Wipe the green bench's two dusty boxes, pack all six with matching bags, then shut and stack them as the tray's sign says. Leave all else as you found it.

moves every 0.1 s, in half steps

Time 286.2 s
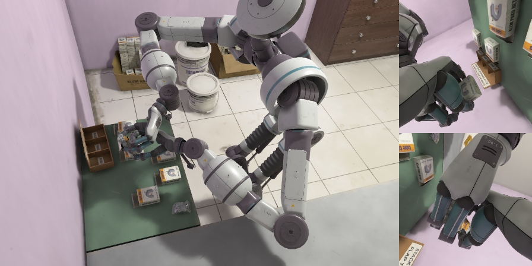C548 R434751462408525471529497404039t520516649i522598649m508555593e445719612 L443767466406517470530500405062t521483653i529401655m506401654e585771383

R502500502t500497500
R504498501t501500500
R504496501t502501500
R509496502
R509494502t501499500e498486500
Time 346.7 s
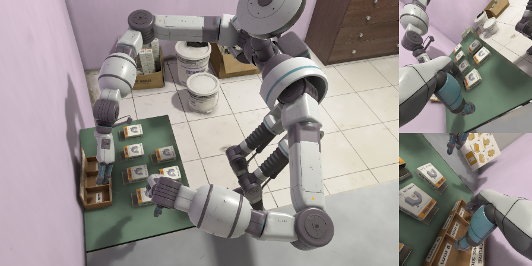C548 R407786454466594493519500402094t521500653i530615655m506615654e441704589 L465779414476597493526500403051t521491653i521393654m509446593e588738367

Lt500505501i502493501m499499514
Lt500513501i505489501m498485539
Lt500518500i507482500m497450556
Lt500516498i506488500m498435545
Li504490498m499448519
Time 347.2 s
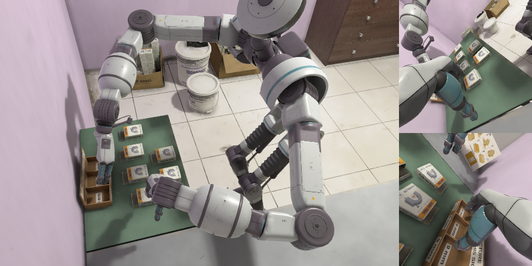C548 R407786453466594493519500402094t521500653i530615655m506615654e441704589 L465779414476597493526500403101t521510653i528374655m506402652e588738367

Lt500504499m500472502
Lm500485499
hold
R509500506t500503500i500498500m500497500 Lt500496501i500498499m500501500
R539500523500498498500t500505500i500496500m500495500
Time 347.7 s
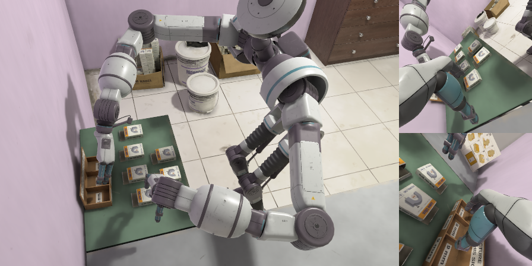C548 R408786454466594493519500402093t521501653i530615655m506614654e441704590 L465779414476597493526500403119t521513652i530375655m505371654e588738367

R569500542501496496500i500496500m500495500e503488548
R594502558501496496500t500505500i500496500m500495500e506482564
R610502565501496494500t500504500i500496500e509484570
R617502568501496494500t500502500i500499500m500499500e513490569
R617502568503496493500m500499500e514500564 L494502511t500496500i500497499m500503500
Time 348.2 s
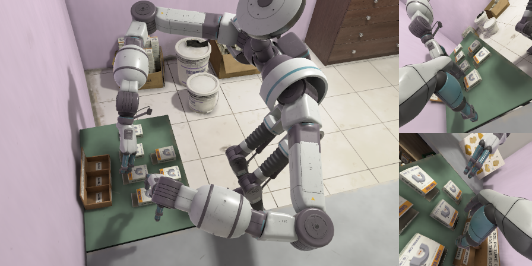C548 R431786467470595492523499403081t521507653i530609655m506608654e443701605 L465779414476597494526500403113t521509653i529378656m505375654e588738367

R617506568503496493500i500499500e515502566 L481508538t500493500i500501499m500507500
R617508568502496491500t500506500i500496500m500498500e515510560 L466518569t500490500i500504499m500509500
R615504568502494491500t500501500i500498500m500500501e517508558 L453520594t500490500i500504498m500510500
R608502563m500501500e516508554 L445520610t500489500i501503498m500511500
R592504556503496493500m500501500 L445524616t500494500i500504499m500505500
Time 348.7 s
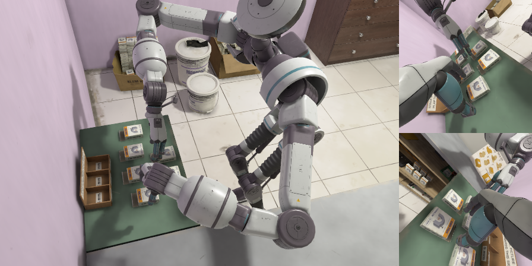C548 R458787483474596492526499404077t521510653i530607655m506607655e447703621 L458782429477597493526500403092t521497653i529384655m506386654e575747371

R567504540 L445522616t500495500i500504500m500505500
R534502518 L444522614t500498500i500505500m500502500
L447522608500502502500i500504500e415534545
L456520590i500504500
R500500500 L469512563t500498500i500501500m500501500
